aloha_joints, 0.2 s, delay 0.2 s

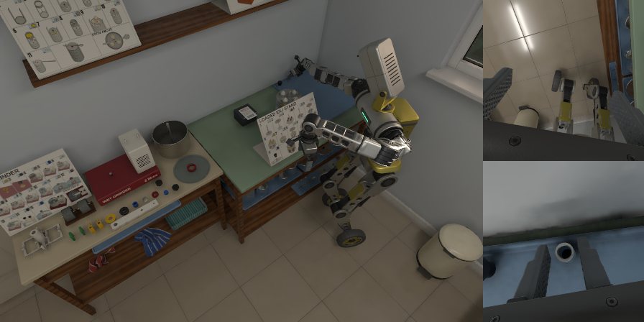R joints 69 59 126 31 -69 -43 128, 260 -867 843, 34 -52 -79, -84 -54 -1, 32. L joints 132 34 -117 74 -58 99 -146, 490 231 1166, 0 0 -100, 0 -100 0, 110. Torso joints 402. Base. Camera 839 1038 2154, -6 -64 -76, -99 12 -3
[2.304, 0.602, -2.038, 1.297, -1.005, 1.723, -2.545, 1.00, 1.211, 1.023, 2.200, 0.545, -1.212, -0.753, 2.241, 0.29, 0.402, 0.000, 0.000, 0.000]

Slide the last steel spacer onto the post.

[2.304, 0.602, -2.039, 1.297, -1.006, 1.723, -2.545, 1.00, 1.155, 1.030, 2.236, 0.508, -1.203, -0.738, 2.256, 0.29, 0.402, 0.000, 0.000, 0.000]
